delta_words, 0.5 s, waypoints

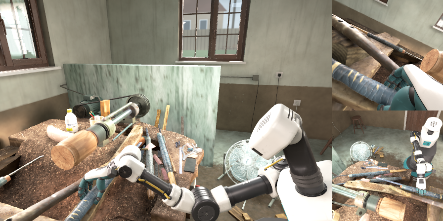R -290 527 567, -29 93 -21, -95 -25 20, 38, tips 14 17 125, 21 70 125, 4 70 126, -13 69 122, -28 69 110. Camera 679, 0 31 95, 100 1 0

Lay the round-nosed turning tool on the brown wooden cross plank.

R down 2 tipaway 0 open 13t501497500i500509500m500509500r500510500l500512499
